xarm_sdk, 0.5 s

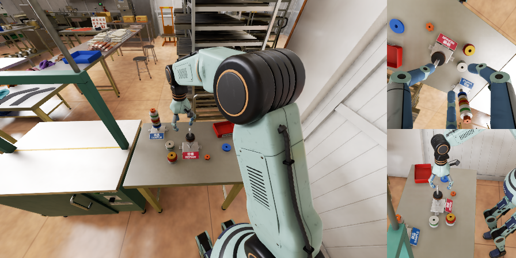R 521 70 260, -1 1 -100, 32 95 0, 73, tips 0 -45 147, 38 22 147, -38 22 147. Base. Camera 48 182 718, 65 -24 -72, -35 -94 0
arm.set_servo_cartesian([520.9, 69.7, 260.2, 179.7, -0.8, 161.3])
arm.set_gripper_position(434)
arm.move_thumb(0.0, -44.6, 146.7)
arm.move_index(38.2, 22.2, 146.7)
arm.move_middle(-38.2, 21.9, 146.6)
base.move(0.0, 0.0, 0.0)

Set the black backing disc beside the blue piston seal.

arm.set_servo_cartesian([539.4, 21.0, 196.3, 180.0, -0.7, 161.3])
arm.set_gripper_position(439)
arm.move_thumb(0.0, -45.5, 146.7)
arm.move_index(38.4, 22.5, 146.7)
arm.move_middle(-39.2, 22.3, 146.6)
